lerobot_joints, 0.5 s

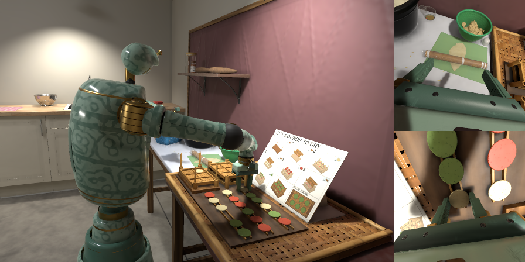R joints 89 22 -102 72 -119 86 116, 563 -142 58, -1 -1 -100, -100 0 1, 43. L joints 39 98 -52 136 39 -50 -90, 461 403 203, 77 4 -64, 5 -100 -1, 110. Torso joints 289. Base. Camera -45 -1102 563, 35 91 -21, 93 -35 3
{"right_j1.pos": 89.0, "right_j2.pos": 22.5, "right_j3.pos": -102.0, "right_j4.pos": 71.9, "right_j5.pos": -119.3, "right_j6.pos": 86.4, "right_j7.pos": 115.9, "right_grip.pos": 39, "left_j1.pos": 38.8, "left_j2.pos": 97.8, "left_j3.pos": -52.2, "left_j4.pos": 135.6, "left_j5.pos": 38.7, "left_j6.pos": -50.4, "left_j7.pos": -90.2, "left_grip.pos": 100, "t1.pos": 288.9, "forward.pos": 0.0, "left.pos": 0.0, "turn_left.pos": 0.0}

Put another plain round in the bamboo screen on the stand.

{"right_j1.pos": 99.6, "right_j2.pos": 25.4, "right_j3.pos": -100.7, "right_j4.pos": 79.2, "right_j5.pos": -116.6, "right_j6.pos": 96.2, "right_j7.pos": 114.4, "right_grip.pos": 39, "left_j1.pos": 38.8, "left_j2.pos": 97.8, "left_j3.pos": -52.2, "left_j4.pos": 135.6, "left_j5.pos": 38.7, "left_j6.pos": -50.4, "left_j7.pos": -90.2, "left_grip.pos": 100, "t1.pos": 289.0, "forward.pos": 0.1, "left.pos": -0.2, "turn_left.pos": 0.0}
